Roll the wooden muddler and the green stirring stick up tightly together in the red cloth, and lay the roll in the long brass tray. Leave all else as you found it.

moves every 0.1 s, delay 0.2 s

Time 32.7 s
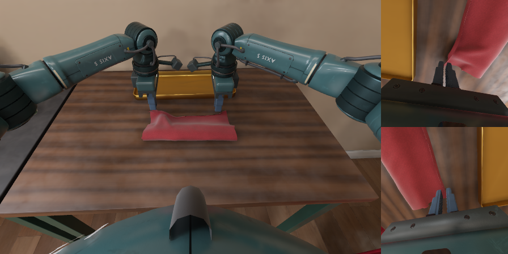C548 R522605361500600500498500600016e576551309 L472605361500600500502500400012e418554307 E500548

R500501500 L500501500
hold
hold
hold
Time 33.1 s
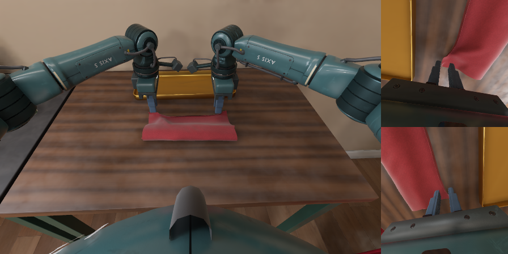C548 R522606361500600500498500600020e576551309 L472605361500600501502501400020e418554307 E500548

R501494498500500500514 L499494498500500500514
R503488494500500500540 L497487493500500500540
R508485482500500500540 L493484480500500500540
R511487470500500500540 L490487468500500500540
R512493464500500500535 L491494461499500500540
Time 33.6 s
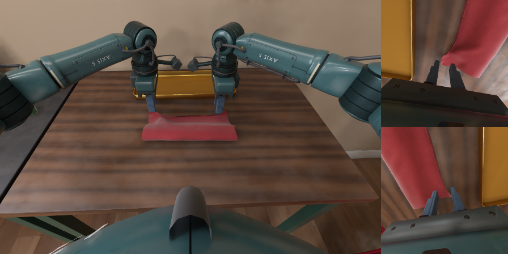C548 R522603360500600500498500600034e578550309 L471602359500600501502501400030e417553307 E500548

R511500464 L492501460
R507506472 L495506469
R503508482 L498508480
R501507492 L499507491
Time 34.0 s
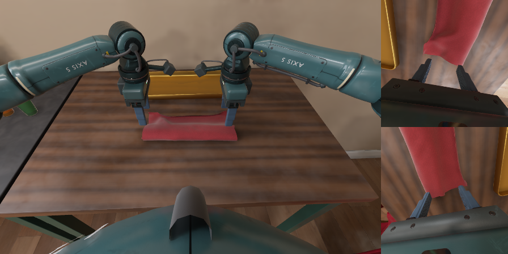C548 R527600346500600501497499600070e590549305 L467599344499600501502501400066e405553301 E500548

R500503498
L500501500500500500500
hold
L501500499
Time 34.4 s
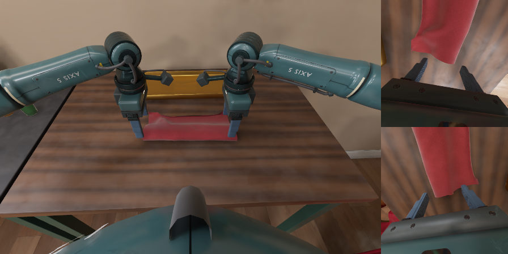C548 R528602341500600500498500600078e593551303 L467602339500600500502500400079e402555299 E500548

R500504497 L503504497
R501510494 L505509496
R502516494 L506516496
R501520496 L505520497
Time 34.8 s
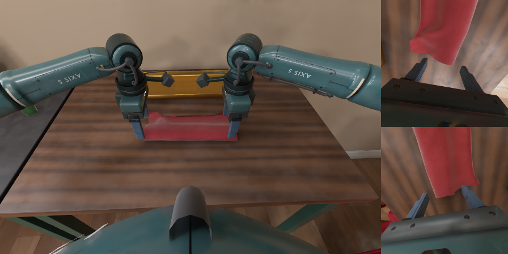C548 R528603340500600500498500600078e593551303 L467603338500600500502500400079e402555299 E500548

R500518498 L502519498
R500514499500500500460 L500514499500500500460
R500508501501500500460 L500508501501500500460
R500503502502500500460 L500503502502500500460
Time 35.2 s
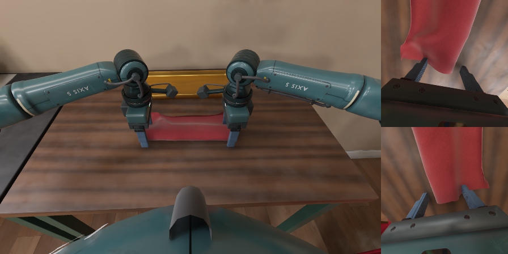C548 R528611339500600500498500600077e594554302 L469610337500600500502500400079e403559299 E500548

R500500502503500500460 L500500502503500500460
R500500501503500500460 L500499502503500500460
R500499502503500500490 L500499502504500500460
R500500502504500500490 L500500502504500500490
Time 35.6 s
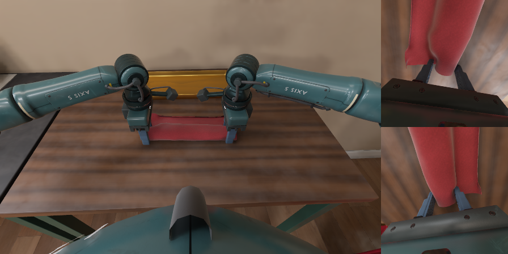C548 R528612340500600503498497600041e594555302 L469612337500600503502503400047e403560299 E500548

R500500502504500500490 L500500502504500500490
R500500503504500500490 L499500503504500501490
R500501504505500500500 L499500503504500501490
R500501504505500500500 L500501503505500500490
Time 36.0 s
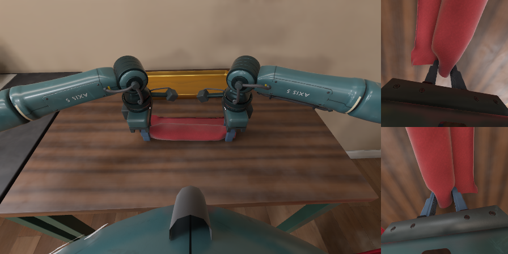C548 R528612340500600509498491600036e595555301 L469612338500600509502509400024e402560298 E500548

R500501504505501500490 L500501503505500500491
R500500503505501500490 L500499503504500500494
R500495504504500500490 L500493503503500500500
R500487504503500500492 L500486503502500500500
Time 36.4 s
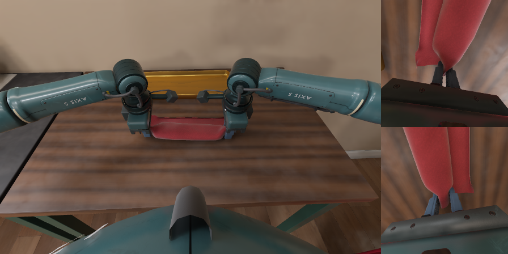C548 R528612342500599516498484599019e596555301 L469612340499599516502516401005e401560298 E500548

R500474506503500500493 L500475506503500500495
R500467508504500500500 L500467508505500500500
R500472508504500500500 L500471508504500500500
R500482505503500500500 L500481505503500500500
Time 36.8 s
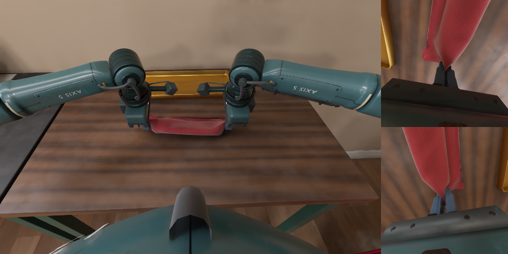C548 R528604344500598521498479598007e596553301 L469604342499598521502521402003e401557298 E500548

R500491503 L500491503
hold
hold
hold
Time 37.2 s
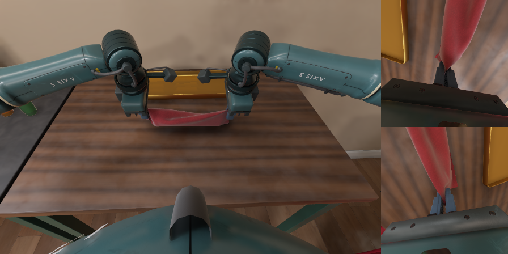C548 R528597346500597524498476597007e596549301 L469597343499597525502525403003e401553299 E500548

hold
hold
R499500508502500500500 L499500509502500500500
R497500519504500500500 L498500520504500500500
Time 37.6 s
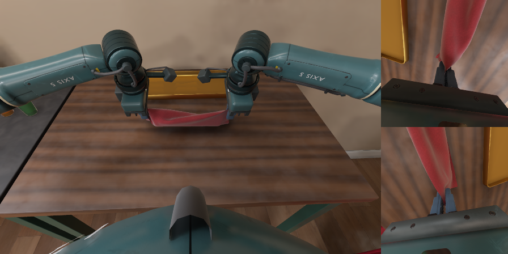C548 R528597346500597524498476597007e596549301 L469597343499597525502525403003e401553299 E500548

R496502534507500500500 L496501534507500501500
R495502545511499500500 L494502544511500501500
R494502551512499501500 L493502550512500500500
R494502552512500501500 L493502552512500500500
